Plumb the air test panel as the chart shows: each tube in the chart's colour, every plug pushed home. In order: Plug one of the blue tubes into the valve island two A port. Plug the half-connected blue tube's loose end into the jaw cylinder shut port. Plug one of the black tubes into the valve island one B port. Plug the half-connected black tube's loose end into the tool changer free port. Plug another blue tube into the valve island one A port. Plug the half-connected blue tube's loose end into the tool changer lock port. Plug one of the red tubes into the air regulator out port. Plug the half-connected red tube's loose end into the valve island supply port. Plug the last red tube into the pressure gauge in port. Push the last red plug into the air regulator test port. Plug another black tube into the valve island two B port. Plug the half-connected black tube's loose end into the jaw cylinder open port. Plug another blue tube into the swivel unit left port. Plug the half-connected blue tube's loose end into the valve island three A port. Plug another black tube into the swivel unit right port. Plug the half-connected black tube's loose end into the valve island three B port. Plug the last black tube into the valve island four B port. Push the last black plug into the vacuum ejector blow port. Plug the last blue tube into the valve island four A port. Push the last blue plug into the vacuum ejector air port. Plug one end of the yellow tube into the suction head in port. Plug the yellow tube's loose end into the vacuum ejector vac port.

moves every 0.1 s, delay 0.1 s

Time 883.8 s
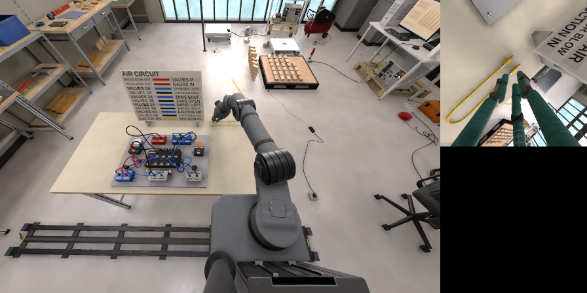C557 R491710450470587538405474483024e527615373 E500557

hold
hold
R500500500500502501494
R501502499499505503500
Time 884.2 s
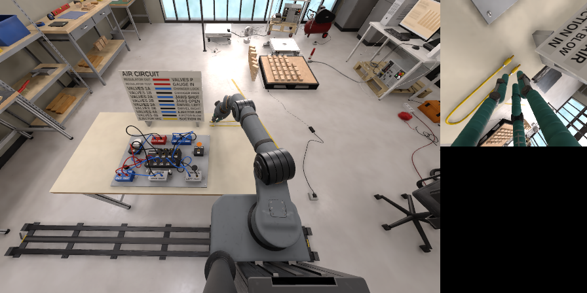C557 R491710450470587539405474483024e527615373 E500557

R501504499497508506500
R502505499495511508500
R502506499494513509500
R502506499494514510500
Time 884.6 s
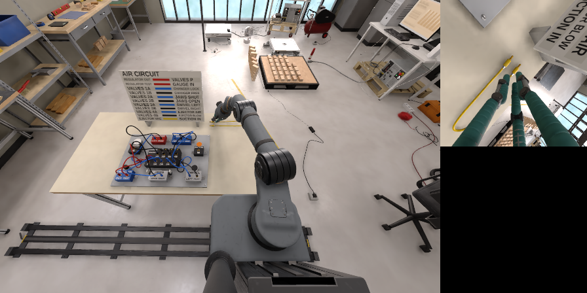C557 R492712450468586538406467495018e528616373 E500557

R503506500495514510500
R503506499495514510500
R503506499494514510500
R503506499494514510500
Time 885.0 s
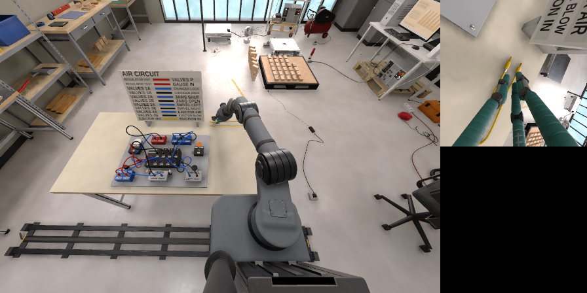C557 R493714450463585538413454518018e531619373 E500557

R503507499495514510500
R503508498495513509500
R503508499495512508500
R501509500496510507500
